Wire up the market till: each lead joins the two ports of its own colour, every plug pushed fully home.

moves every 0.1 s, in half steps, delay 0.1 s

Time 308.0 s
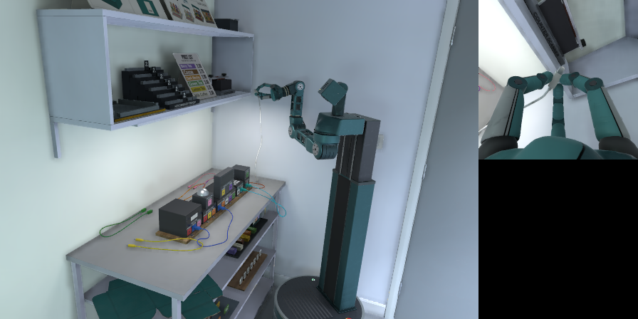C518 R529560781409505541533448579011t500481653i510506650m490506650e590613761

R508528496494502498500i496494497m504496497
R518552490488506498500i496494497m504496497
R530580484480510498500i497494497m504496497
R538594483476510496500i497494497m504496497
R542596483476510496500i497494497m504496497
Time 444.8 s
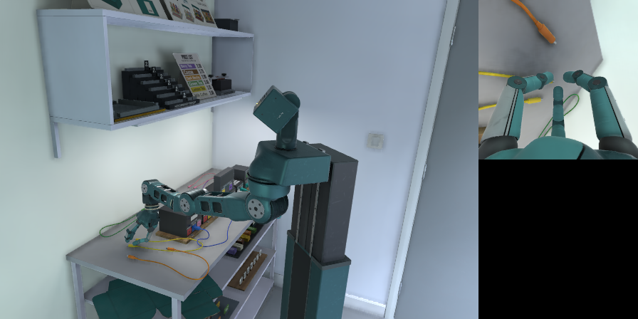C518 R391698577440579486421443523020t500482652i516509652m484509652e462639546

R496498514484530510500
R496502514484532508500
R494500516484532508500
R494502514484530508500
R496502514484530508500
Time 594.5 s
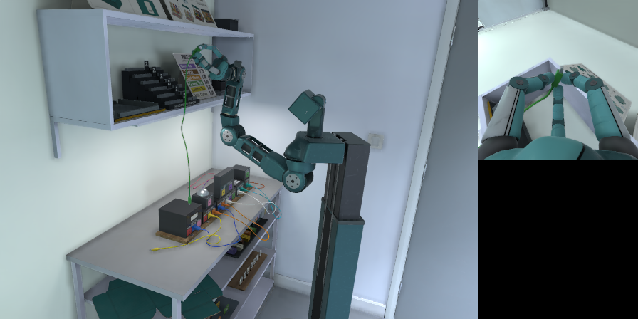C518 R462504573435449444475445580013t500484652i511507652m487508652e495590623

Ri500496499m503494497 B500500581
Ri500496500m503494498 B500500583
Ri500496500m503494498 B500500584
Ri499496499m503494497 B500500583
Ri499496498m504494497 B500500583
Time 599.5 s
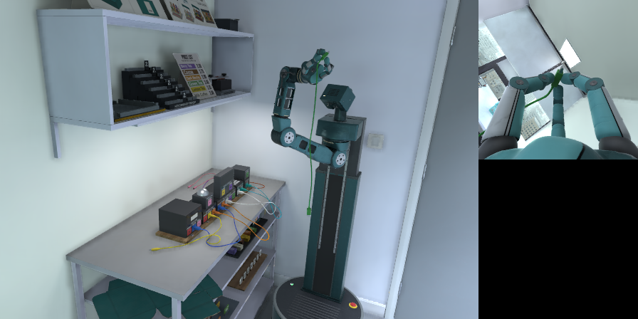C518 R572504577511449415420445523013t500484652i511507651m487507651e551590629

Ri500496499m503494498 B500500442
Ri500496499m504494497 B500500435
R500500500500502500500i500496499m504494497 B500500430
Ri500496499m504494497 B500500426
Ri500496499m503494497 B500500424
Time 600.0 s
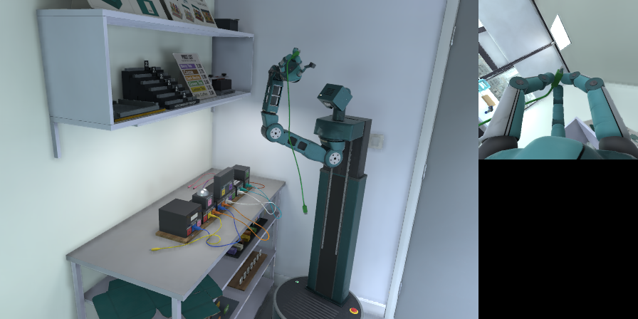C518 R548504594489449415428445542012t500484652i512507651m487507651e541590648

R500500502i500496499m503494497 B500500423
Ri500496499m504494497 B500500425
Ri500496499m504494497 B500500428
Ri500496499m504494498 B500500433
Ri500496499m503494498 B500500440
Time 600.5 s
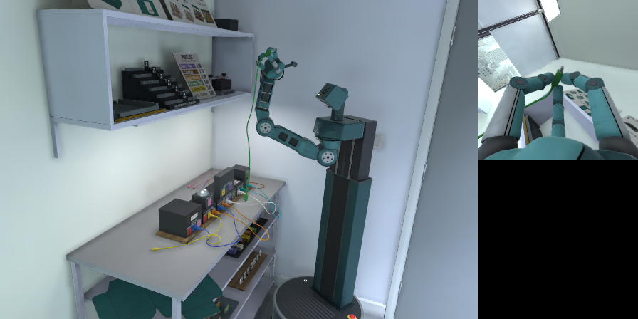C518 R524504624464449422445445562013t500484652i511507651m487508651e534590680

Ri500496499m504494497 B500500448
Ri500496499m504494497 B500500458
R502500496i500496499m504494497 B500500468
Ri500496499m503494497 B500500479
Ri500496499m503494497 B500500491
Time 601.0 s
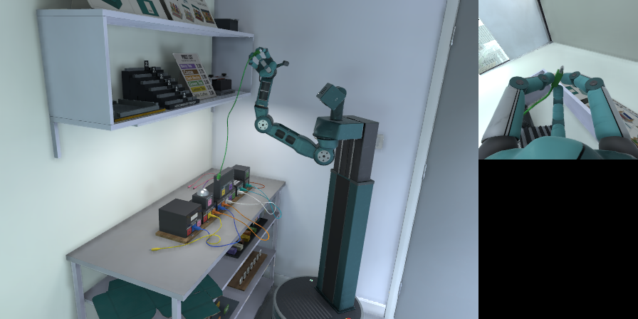C518 R517504640453449428454445570012t500484652i512507651m487507651e534590693

R500498496i500496499m504494497
Ri500496499m504494498
Ri499496499m504494498
Ri499496499m504494497
Ri500496499m504494497
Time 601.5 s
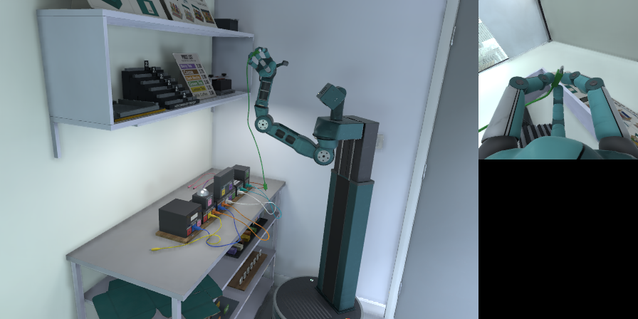C518 R516504640452449429455445570013t500484652i511507651m487508652e534589694

R500500502500498500500i500496499m504494497
Ri500496499m503494497
R500500500i500496499m503494497
Ri500496499m503494497
Ri500496499m504494498
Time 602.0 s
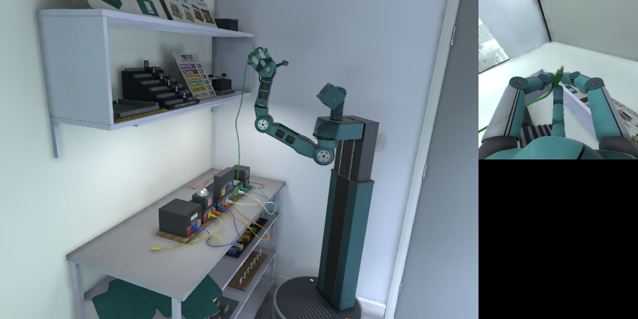C518 R516504640453449428454445570013t500484652i511507651m487508651e534590694

Ri500496499m504494498
Ri500496499m504494498
Ri500496499m504494497
R502500524496504496500i500496499m504494497
R505498568490510490500i500496499m504494497
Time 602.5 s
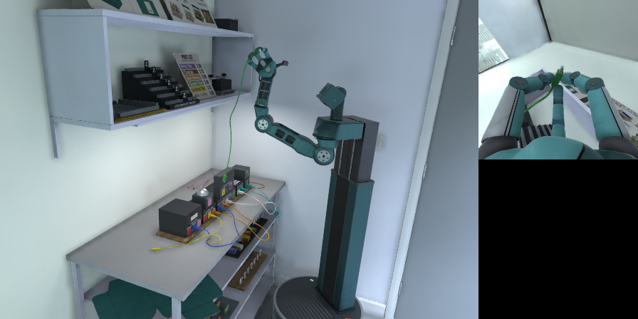C518 R516504641452449428454445570013t500484652i512507651m487507652e534590694

R510498602486514484500i500496499m504494497
R510496614484516482500i500496499m504494497
R510496612482518482500i500496499m503494497
R508498604482518484500i500496499m503494497
R508498602484516484500i500496499m504494497
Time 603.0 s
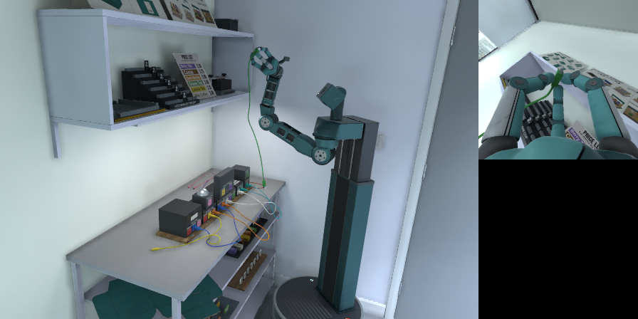C518 R518503669435449444458463583013t500484652i512507651m487507651e542592717

R508496604484516484500i500496499m504494497
R508496608482518484500i500496499m504494497
R508496608482518482500i500496499m504494497
R506496604482516482500i500496499m504494497
R506496604482516484500i500496499m504494497
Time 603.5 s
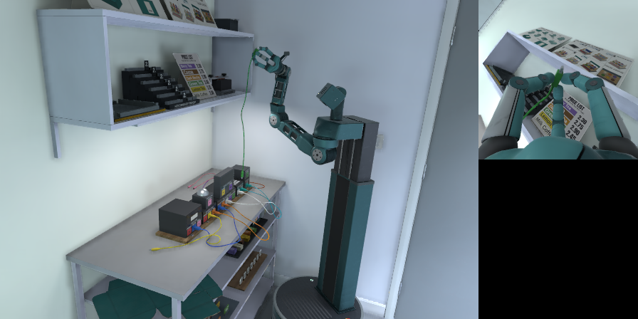C518 R520503702418455465469486594013t500484652i511507651m487507651e561592739

R506498604482518484500i500496499m504494497
R508498606482518484500i500496499m503494497
R508500606482518484500i500496499m503494497
R508504606482518484500i500496499m503494497
R506506606482518482500i500496499m504494498
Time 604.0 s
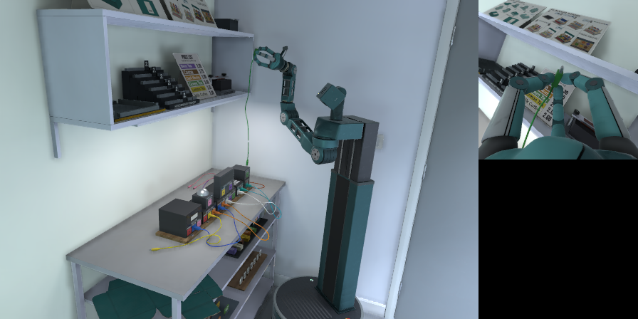C518 R522503729408464485482504598013t500484652i511507651m487508651e574590747

R506510604482518482500i500496499m504494498
R506516602482518484500i499495499m504494498
R506524602480520484500i500496499m504494497
R504534598480520482500i500496499m504494497
R506546594482518480500i500496499m504494497
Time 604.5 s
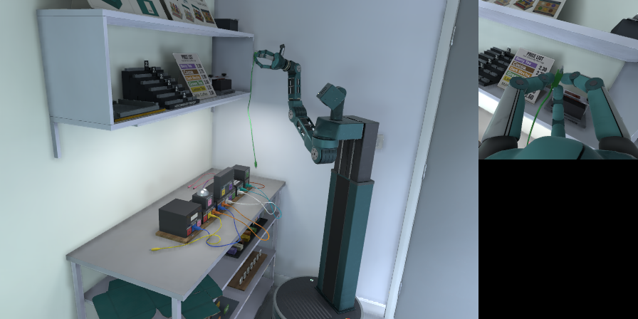C518 R523508759402479506501523597012t500484652i511507651m487508651e586586750

R507560584482518480500i500496499m504494497
R503574572482516480500i500496499m504494497
R501586556482514482500i500496499m504494497
R501598536482512480500i500496499m503494497
R504604518482510480500i500496499m504494497
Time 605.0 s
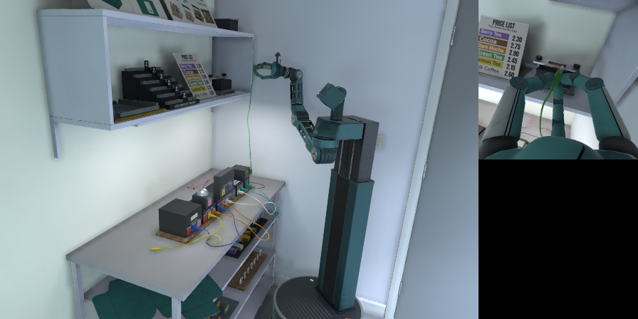C518 R524532780403503523522538590013t500484652i511507651m487508651e591597756

R508604504484510480500i499495499m504494497
R510586498488508484500t499509496i498495499m505493497
R508554496492504490500t499510495i497494498m506492496
R506532496494500492500i496494497m507492496
R506524496496500494500t500507497i500496499m503494498
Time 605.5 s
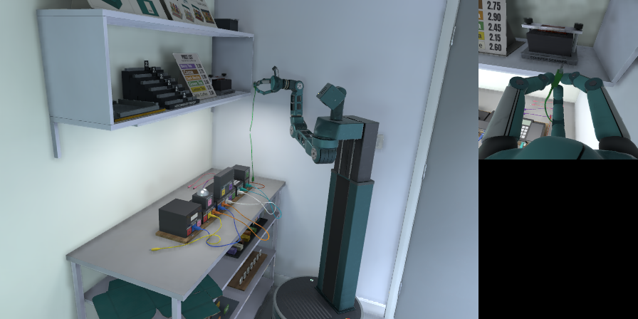C518 R526551781405517528532543584012t500484652i511506651m487507651e591611760

R506524496496502494500i500496499m503494498
R506524496496502494500i500496499m503494497
R504526498496500494500t500509496i500496499m504494497
R504526498496500496500i500496499m504494497
R512542494492504492500i500496499m503494498
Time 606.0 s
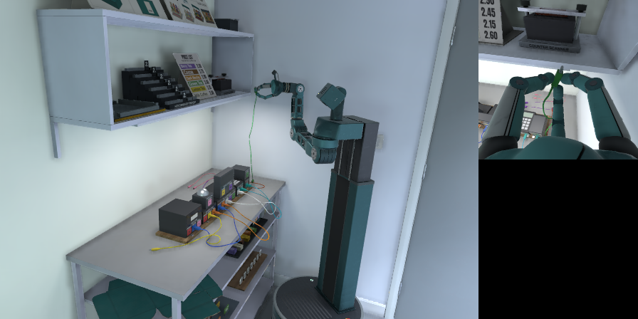C518 R528559780407523528536544582012t500484652i511507652m487507651e592617760

R526572488488506486500t500508497i500496499m503494498
R536592483486506482500i500496499m504494498
R540598481484506480500t499509496i499495499m504494497
R540598481482508480500t499510495i498495498m505493496
R540596483482508480500i497494498m506492496
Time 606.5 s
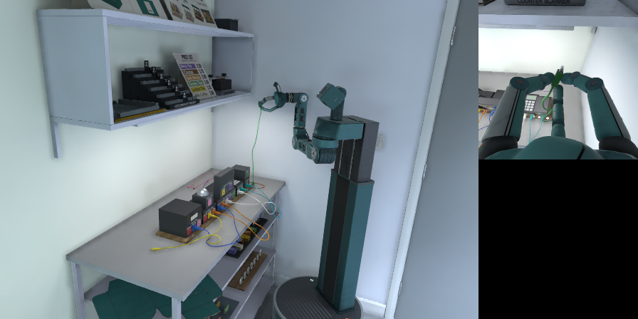C518 R538584776414542530549548573012t500484652i511507652m487507651e597633761

R534598485484506480500i496494497m507492495
R528602486484506480500i496494497m507492495
R522604488484508480500i497494497m506492495
R516604494484508480500i497494498m506492496
R506604500482508480500i497494498m506492496
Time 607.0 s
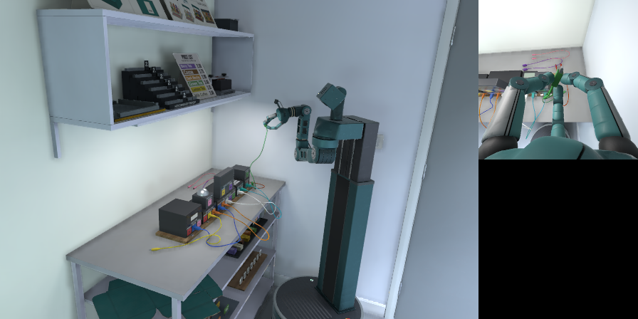C518 R545610772424559529561548563012t500484652i511506651m487507651e600648758

R494604508482508480500t499508496i499495499m504493497
R482604516482508482500t499509496i498494498m505492496
R472600524484508482500i497494497m506492496
R462594529484510480500t499510495i497494497m506492496
R451588535484510480500i498494498m506492496
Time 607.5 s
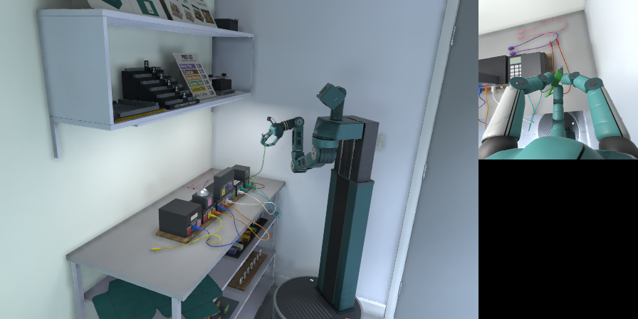C518 R541639776439575523574545550012t500484652i511506651m487507651e596664751

R443584541484510482500i498494498m506492496
R439578545486510482500i498494498m506492496
R437576545486510482500i498494498m506492496
R435574545486510482500i498494498m506492496
R435574547486510484500i498494498m506492496
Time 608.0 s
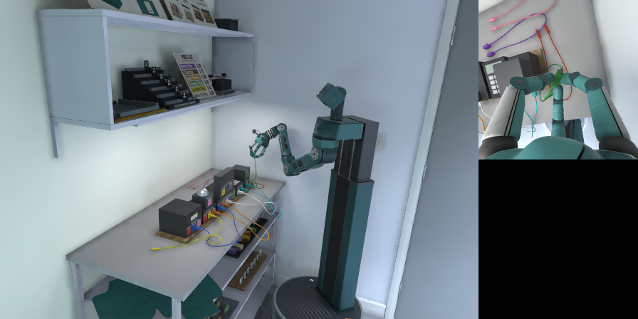C518 R524664789458589514587536535012t500484652i511506651m487507651e582666745

R437576545486510484500i498494498m506492496
R441580541486510484500i498494498m506492496
R447586539486510484500i498494498m506492496
R464568527490508488500t499510495i498494498m506492496
R482530512496504494500t499510495i498494498m506492496
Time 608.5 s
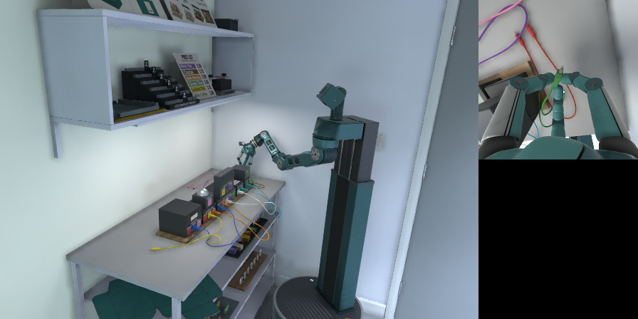C518 R511685798472596504594526524012t500484652i511506651m487507651e574658745

R496502504t499510495i498494498m506492496
Rt499508496i499495498m504493497
Rt500507497i500496499m503495498
Ri500496499m503495498
Rt500508497i500496499m503495498
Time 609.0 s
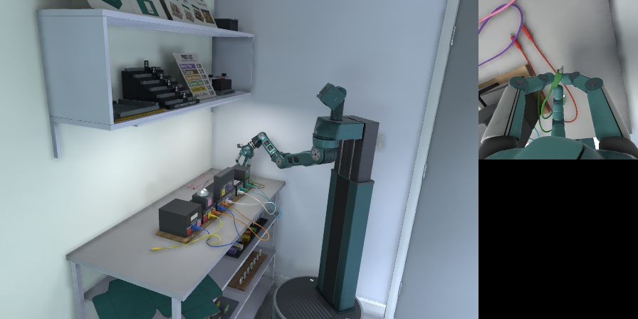C518 R510687799474596504594525523012t500484652i511507651m487507651e572656746

R498498502t500509496i500496499m503494498
Ri500496499m503494498
Ri499496499m503494497
Ri499496499m504494497
Rt500508496i499496499m504494497
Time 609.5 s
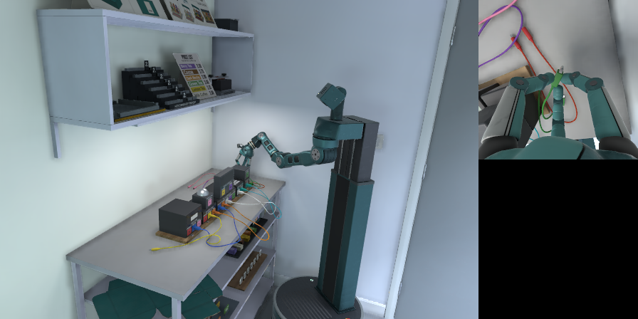C518 R509687799474596504594525523013t500484652i512507651m487508651e572655746

R500502502i499496499m503494498
R496520504496502498500i499496499m503494498
R492540508492502496500i499496499m503494498
R490548510490502496500i499496499m504494498
R492548510490504496500i498495498m505494497
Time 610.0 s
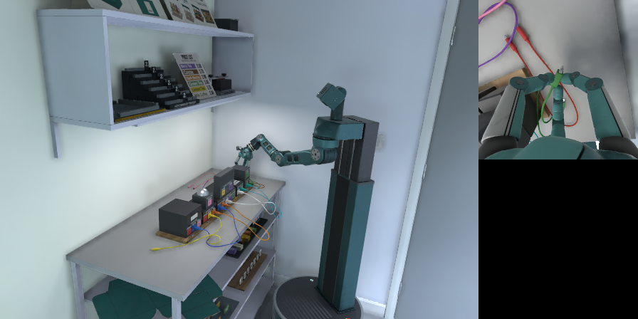C518 R508693800476597500595524521013t500484652i511507652m487508652e572653747

R496548506494504496500t499510496i497494498m506493496
R498550502t499510495i496494497m506492495e490440514
R502540498t499508497i499495499m504494497e492456510
R504524496500500500500t500507497i500496499m503495498e498494504
R502516498t500503499i500498500m502498499e500514498
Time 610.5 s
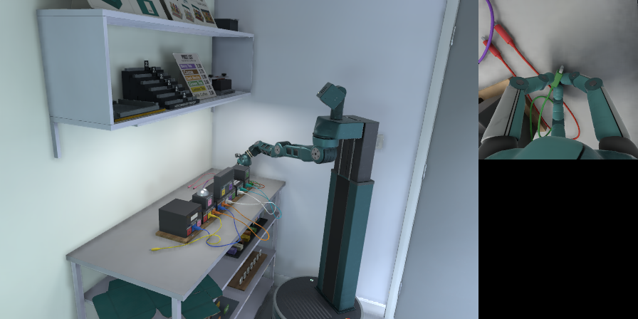C518 R508705801478597497596522518012t500484652i511506652m487507651e570639750

Rt500500499i500500499m500500501
Rt500499500i501501500m499500500
Rt500499500i502501500m498501500
Rt500499499i502501500
Rt500497499i504502500m496502500
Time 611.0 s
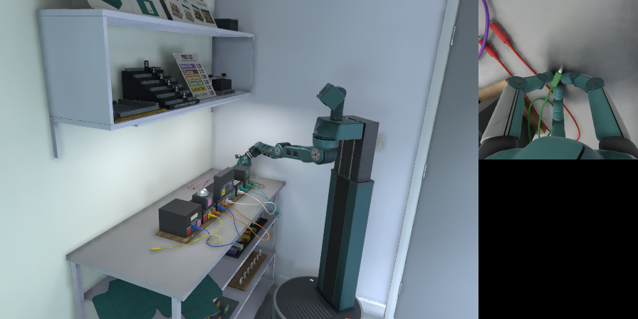C518 R508706801478597496596523518016t500482653i512507652m486508651e570641750

Rt500491500i509505501m490506501
Ri509505501m488507501
Rt500496500i509505501m488507501
Ri507504501m491505501
Ri506504501m493504502
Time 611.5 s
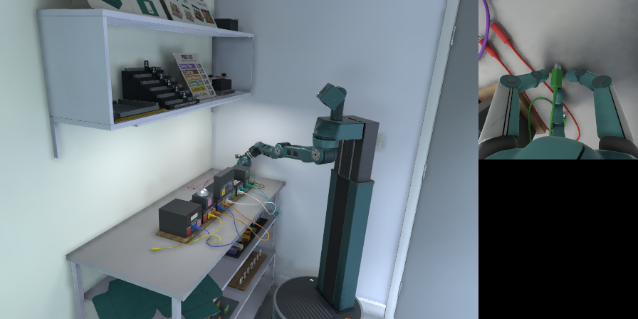C518 R508706801478597497596523518035t500473652i521512652m477514651e570640750

hold
Ri504502501
Ri503502501m496502502
R500498500
R500490500m497502502e502512500
R498472502i499499501m499501502e500514500
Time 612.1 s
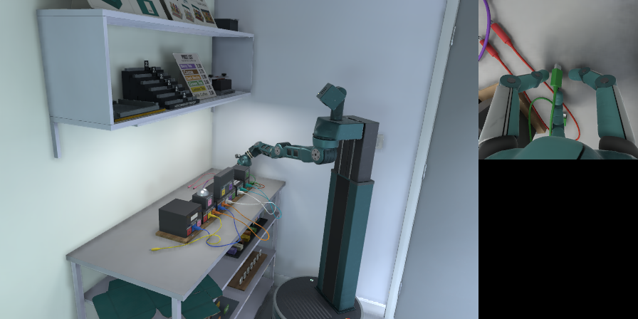C518 R508705801478597496596522518041t500474652i526515652m474515652e570640750

R498452502i497498500m504498500
R500458500m505497499
R500482498
hold
hold
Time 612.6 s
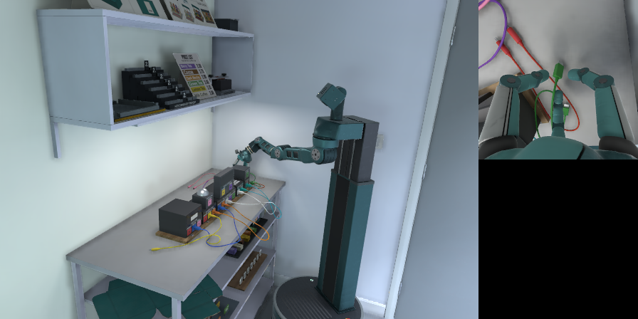C518 R508697801478597496596523518038t500474652i524514653m476514653e570644749

Rm501499500
hold
R502498500t500497501i502501500m498501500
R500484500t500493501i505503500m494503500
R500468500
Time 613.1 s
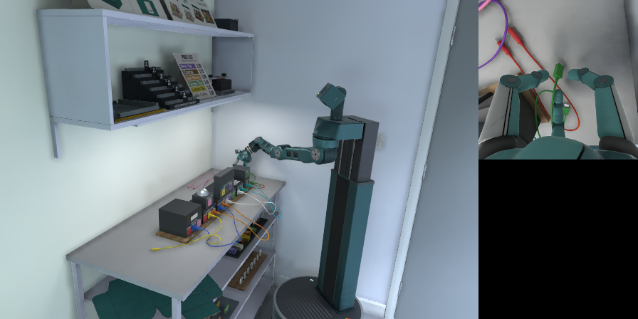C518 R507697801478597496596523518037t500473652i524514653m477513653e570644749

R500458500t500496500
R500456498
R500456500
R500458500
R500458500
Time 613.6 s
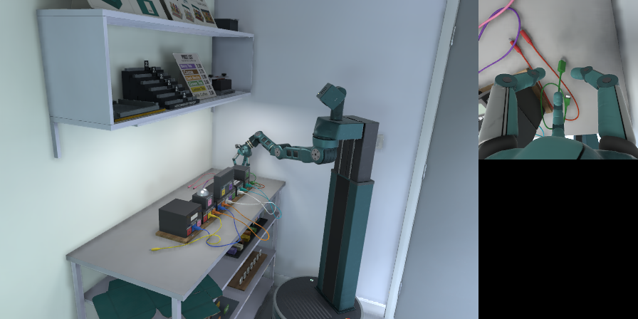C518 R507687801478597496596523518049t500467653i528516653m471517653e570642750

R500460498
R500472498
hold
hold
hold
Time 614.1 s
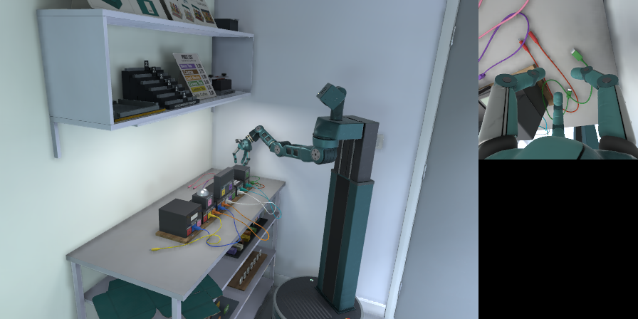C518 R507678801478597496596523518049t500467653i528516653m471517653e569639750

hold
hold
R502500500
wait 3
R502514510512508500500t500506500i495497500m505497500
R504526520524516502500m510494500
R506530522528520504500t500506500i495497500m505497500
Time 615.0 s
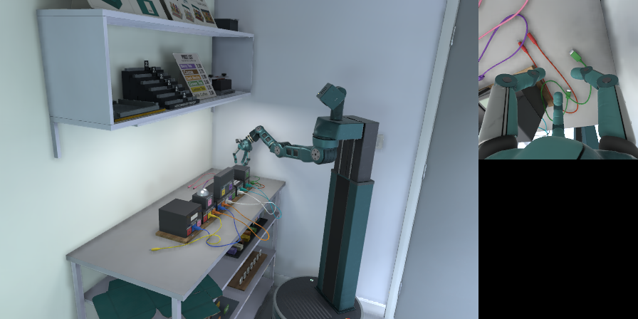C518 R508680802478597500596522517047t500468653i528516653m472516653e570642749

R508528524528520504500t500506500i495497500m505497500
R512530526526520504500t500503499i496498499m503498499
R512530526526520504500t500506498i492496497m508495497
R512530526528520504500t500501499i498499499m502499499
R512528528528520506500t500504499i496498498m504498498
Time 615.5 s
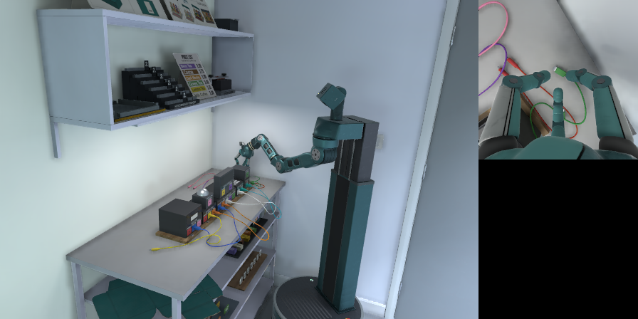C518 R510688811477592532597524503025t500478651i518510651m483510651e573667740

R517528534528520506500t500499501i502501501m497502501
R519528536526518504500t500501500i499499500m501499500
R514518524516510502500t500503499i495497498m505497498
R504506508506504502500t500499501i501501501m498501501
hold
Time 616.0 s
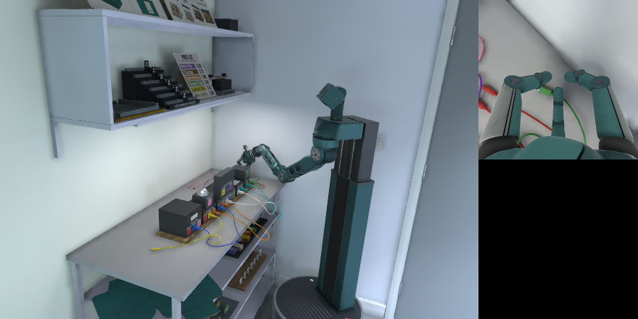C518 R514694819479582553596528494019t500480651i515509650m485508650e576675735

hold
hold
hold
R500522500
R500542500
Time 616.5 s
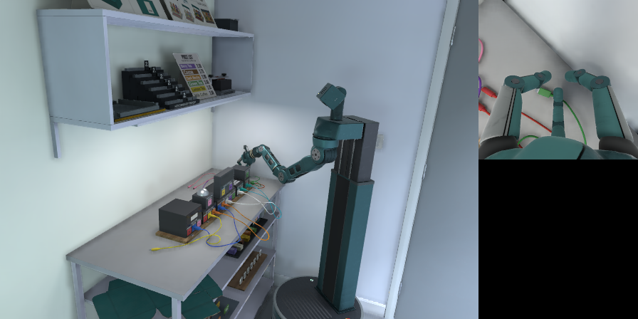C518 R514695819479582553596529494027t500478653i519511652m481511652e576675735

R500542500
R498530498
R492516484
R486504470
R483500466
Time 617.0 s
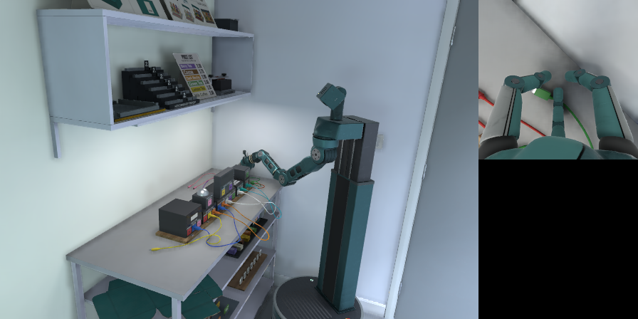C518 R513703816479582553596529494027t500478653i519511652m481511652e576679731

R481500466
R481500464
R485502468
R490500480
R498500494
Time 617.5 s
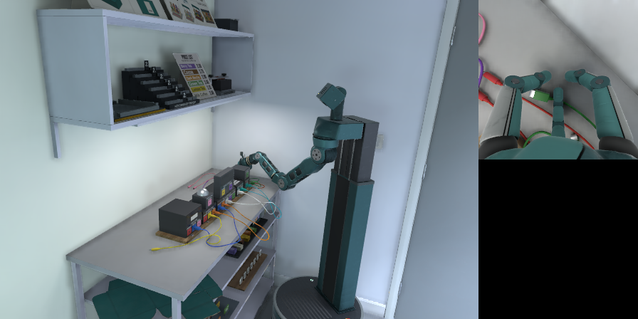C518 R508703808479582553596529494027t500478653i519511652m481511652e575682726

R506496512
R512490522
R510474520
R506458512
R504452504
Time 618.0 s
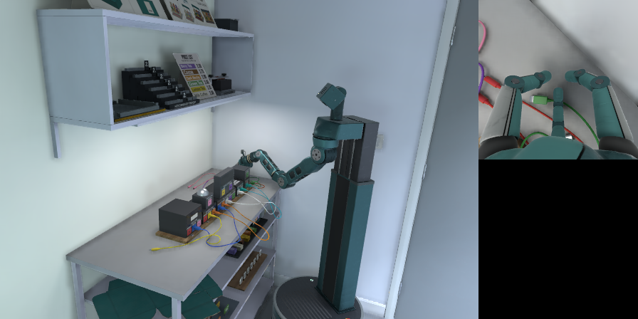C518 R510699811479582553596529494027t500478653i519511652m481511652e575681729

R502456500
R500474500
hold
hold
R501470466498490500500
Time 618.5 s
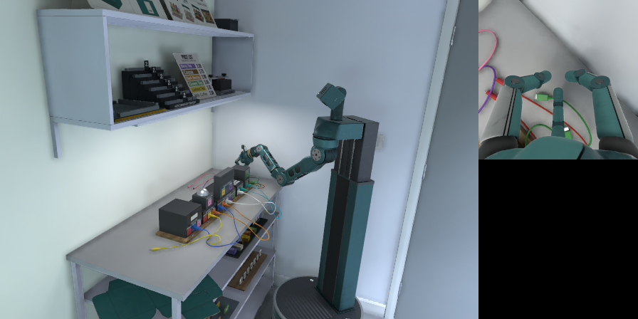C518 R510692812479582553596529494027t500478653i519511652m481511652e574678731

R501440432494478500500
R501430418492474500500
R501432416492474500500
R501434416492476500500
R503436416490476498500
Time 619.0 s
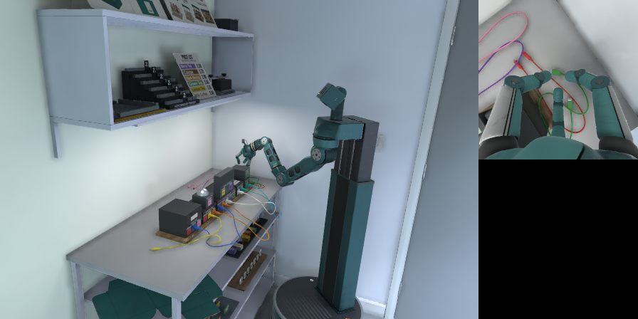C518 R510676793469584544595529511027t500478653i519511652m481511652e573678730

R503438414490474498500
R503444410492474500500
R502456404492474502500
R498466400492474502500
R498476398492474502500
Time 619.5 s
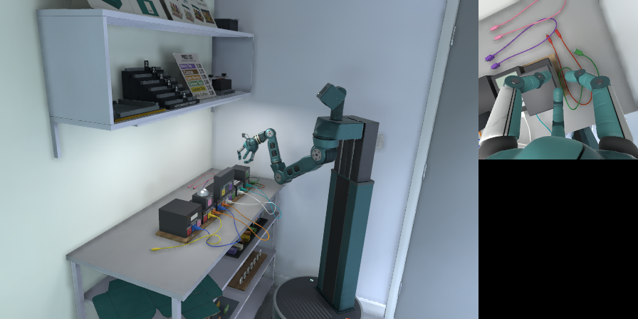C518 R511661765459587528589531533027t500478653i519511652m481511652e569675730

R498482396494474502500
R500488394494474502500
R500488392492474502500
R500488392492474504500
R500490394492474504500
